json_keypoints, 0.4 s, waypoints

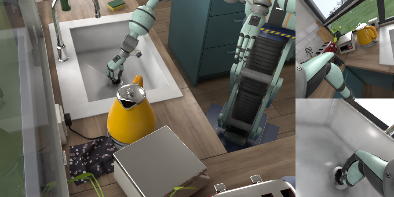R 422 -674 28, 0 -1 -100, 88 -47 0, 11, tips 15 33 124, 22 59 125, 4 58 125, -13 53 122. L 448 -71 451, 0 0 -100, -100 0 0, 96, tips 15 12 123, 21 -106 124, 4 -106 125, -13 -107 122. Camera 1507 45 1158, -64 -31 -70, -46 89 2
{"right": {"points": [421.5, -673.1, 148.1, 408.1, -666.4, 28.0, 435.1, -680.9, 28.1], "thumb": [14.9, 32.7, 123.9], "index": [21.7, 58.7, 125.5], "middle": [3.6, 58.2, 125.5], "ring": [-12.5, 53.3, 122.0]}, "left": {"points": [448.2, -71.4, 570.8, 390.4, -71.3, 450.6, 506.4, -71.0, 450.9], "thumb": [15.0, 12.0, 123.1], "index": [21.1, -105.6, 124.2], "middle": [4.0, -106.2, 125.3], "ring": [-12.6, -106.9, 121.5]}}

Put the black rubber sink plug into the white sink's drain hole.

{"right": {"points": [421.4, -672.5, 137.3, 412.7, -668.4, 17.3, 430.3, -677.9, 17.4], "thumb": [16.0, 41.5, 121.6], "index": [21.2, 52.8, 123.5], "middle": [3.6, 56.3, 125.0]}, "left": {"points": [448.1, -71.3, 570.7, 390.4, -71.3, 450.6, 506.4, -71.0, 450.9]}}
